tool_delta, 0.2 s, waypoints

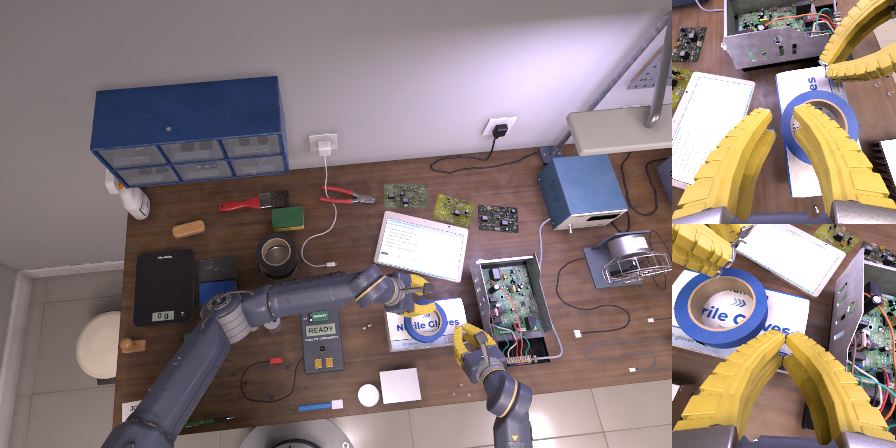R 332 1228 190, -19 67 72, 97 0 26, 0. L 238 1187 266, 69 72 4, 5 0 -100, 24. Camera 1312, 0 93 38, 100 0 0

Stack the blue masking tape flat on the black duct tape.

R498499501500500500500 L495500513503500497530
